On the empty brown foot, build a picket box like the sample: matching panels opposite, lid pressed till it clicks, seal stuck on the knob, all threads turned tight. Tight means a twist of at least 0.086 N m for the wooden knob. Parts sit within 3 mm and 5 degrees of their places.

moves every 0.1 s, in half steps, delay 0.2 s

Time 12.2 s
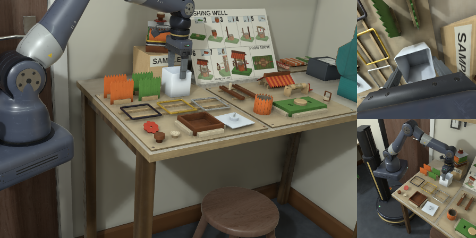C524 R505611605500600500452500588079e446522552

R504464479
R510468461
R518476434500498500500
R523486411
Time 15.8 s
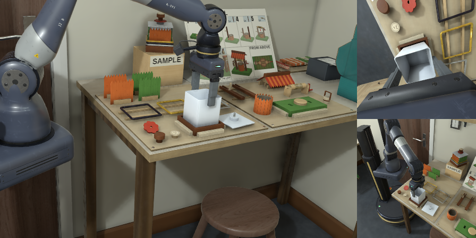C524 R524609534500600500451500587079e450514521

R500502500
hold
hold
R498502499500500500513
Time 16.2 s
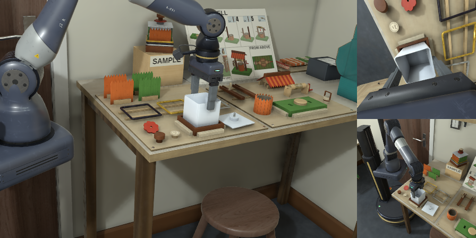C524 R524610534500600500451500587079e450514521

hold
hold
hold
hold
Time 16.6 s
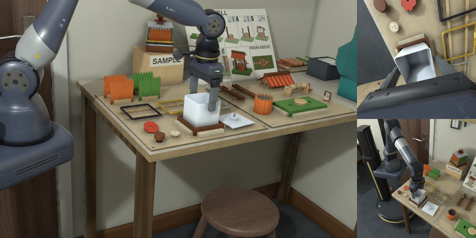C524 R524610534500600500451500587092e450514521

hold
R500484500
R500468500
R496454502500504500500
R489450507500508500497
R473464516500518500500
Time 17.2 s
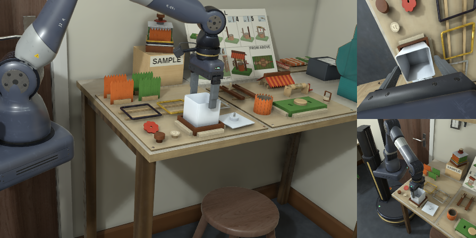C524 R524606534500600500451500587092e448513521

R455480526500530500500
R432496540500546500500
R416504551500558500500
R407506557500566500500
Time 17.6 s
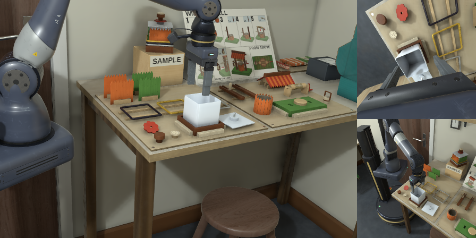C524 R517600539500600500467500594089e439509522

R406506559502568501500
R404508558502568501500
R407508557500566500500
R406506559500568500500
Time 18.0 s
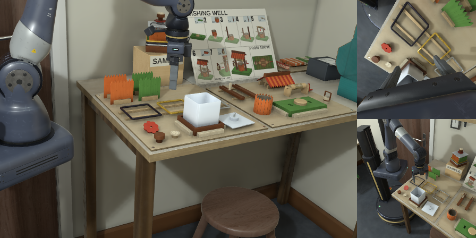C524 R498601551500600500515500599089e426504523

R407506557502568501500
R408508556502566501500
R414508554502562501500
R426506546502554501500
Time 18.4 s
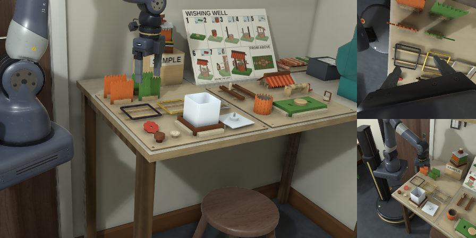C524 R477603564501600500561500579089e416501523

R443502535502542501500
R462502523502528501500
R479502515502516501500
R491502506500508500500
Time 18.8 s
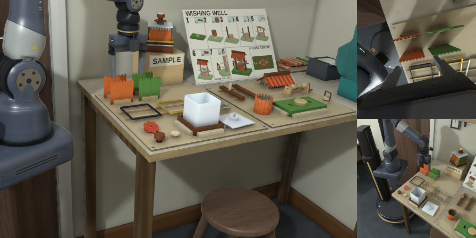C524 R463604573501600500585499553089e411501523

R496500502
hold
hold
hold
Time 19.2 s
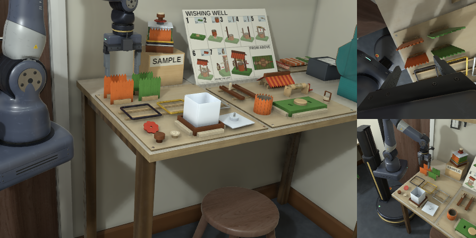C524 R461605575501600500588499548089e411501523

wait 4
R501500498
hold
R501500498
hold
hold
R499510494502498501500
R496520491503498502500
R497532493503498502500
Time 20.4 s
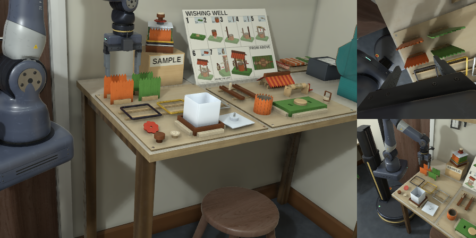C524 R461605574501600501588499548089e411501523

R498540496
R499534497
R499522497
R500512500
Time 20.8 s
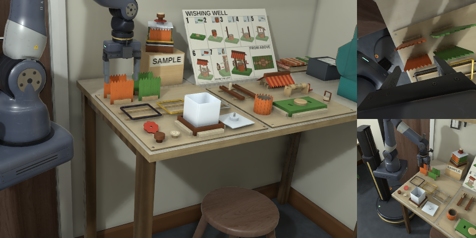C524 R460612573499600502587500549089e414502526

R500506500
hold
R501500498
R501500498500500500480
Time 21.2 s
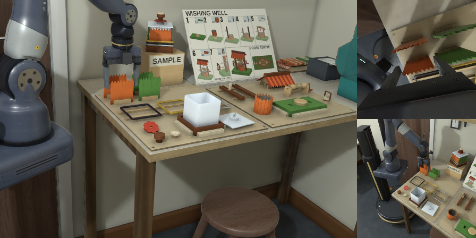C524 R460615573499600502587500549089e415502527

hold
hold
hold
hold
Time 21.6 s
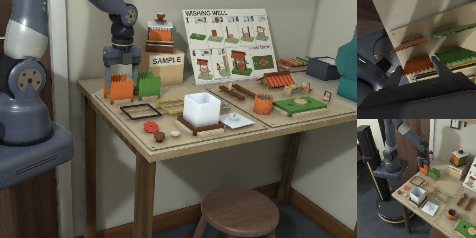C524 R460615573499600502587500549078e415502527

hold
R500488500
R500474500
R501458498
R504446498
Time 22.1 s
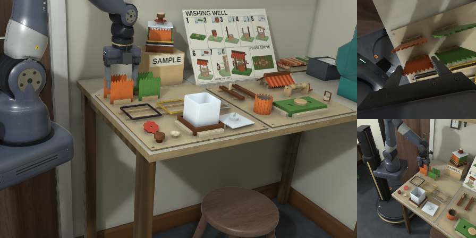C524 R460613573499600502587499549078e414501525

R513428494
R524418489
R537432483
R549450479497500501500
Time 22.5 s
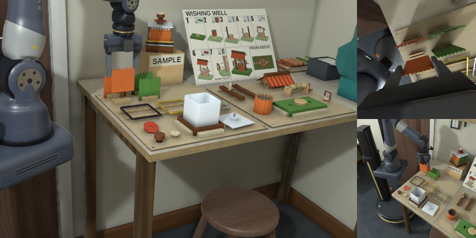C524 R462600572500600502587499549078e409500520

R570472471
R585488463498500499500
R591494461
R595494458497500498500
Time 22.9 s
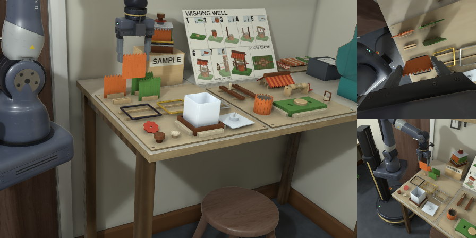C524 R475590567499600501587500549078e413501521

R598496458
R598496458
R594496460498500496500
R588496461
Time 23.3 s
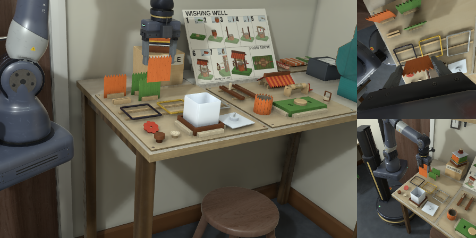C524 R495589558499600500587501549078e426504524

R572504468
R555514476498500499500
R536534485
R518552490
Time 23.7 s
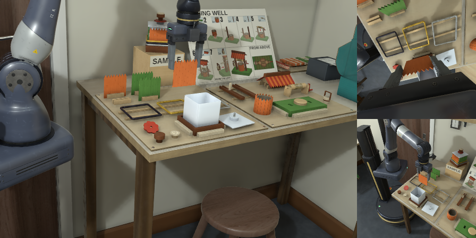C524 R513590551500600499587500549078e437508525

R509558489
R506554487
R506536487
R505522489
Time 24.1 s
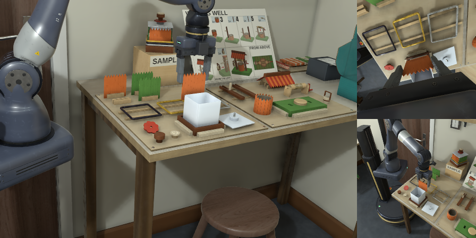C524 R517601548501600498587500549078e443511525

R503508492
hold
hold
hold
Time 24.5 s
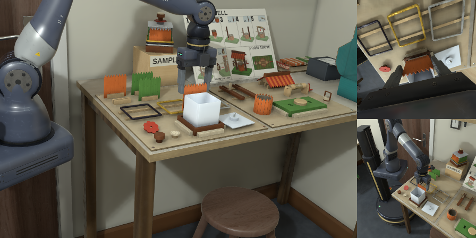C524 R518605546501600498587500549078e444512525

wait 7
R499510497498500503500
R500522496497500505500
R502524497497500505500
R501518498498500503500
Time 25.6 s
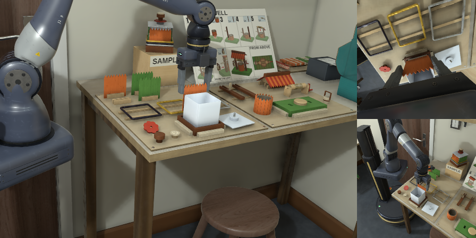C524 R518606546499600497587502549078e446513526

R502510501
R502506501
R498506499505500496500
R495508497507500493500
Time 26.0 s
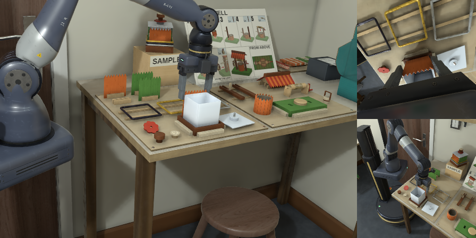C524 R519610546497600496587505549078e448514526

R495510497506500494500
R496512500
R497508501502500501500
hold
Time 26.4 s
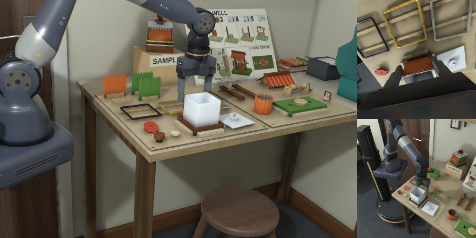C524 R518612545501600500587499549078e447513525

hold
R497502501502500501510
hold
hold
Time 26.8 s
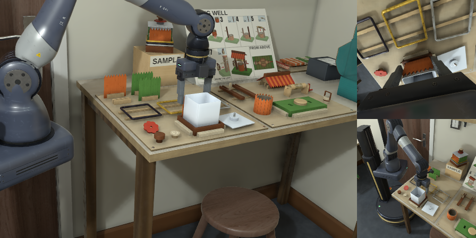C524 R518613545501600500587499549081e447513525

hold
hold
hold
R501486498
R500472500
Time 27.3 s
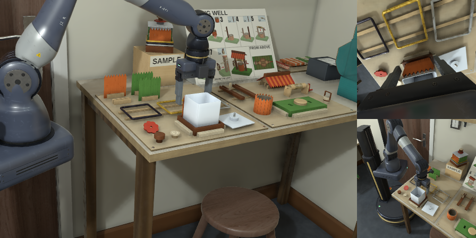C524 R518613546500600500587499549088e447513525

R498454499
R496440502
R489446510
R479464522
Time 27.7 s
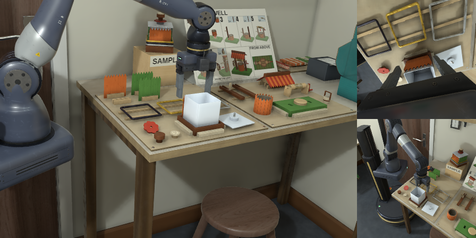C524 R518604546501600500587499549088e444511524

R463486540
R448500557
R438508568502500501500
R434510572
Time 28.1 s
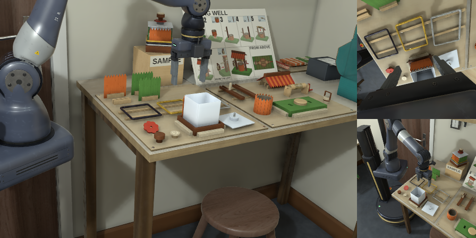C524 R510600554501600500587499549088e438509526

R432510573
R432510573502500501500
R434508572
R437508567
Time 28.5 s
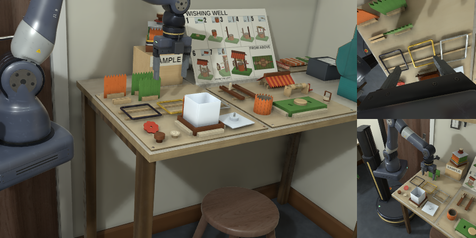C524 R496602570500600501587499549088e431507531

R445508560502500501500
R458506547
R471504531
R482502517
